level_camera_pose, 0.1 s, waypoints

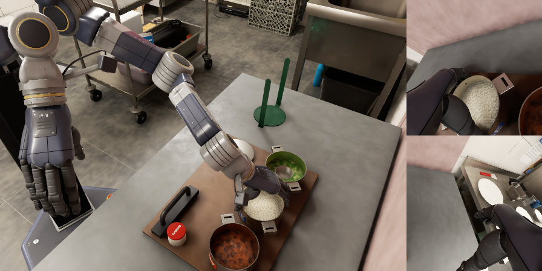R -224 423 328, 0 100 0, 17 0 -99, 96, tips 15 -12 123, 21 106 124, 4 106 125, -13 107 122, -28 104 102. L 147 685 445, 0 100 0, -99 0 -13, 96, tips 15 16 121, 21 -114 119, 4 -111 123, -13 -108 121, -28 -103 103. Base. Camera 738, 0 70 72, 100 1 0
R444606332500600500517500401096t500500500i500500500m500500500r500500500l500500500 L537671361500600500401500487096t500500500i500500500m500500500r500500500l500500500 B500500500

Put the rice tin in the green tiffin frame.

L537671361500600500401500487094t500478504i500511504m500513502r501506502l500499500 B501500500
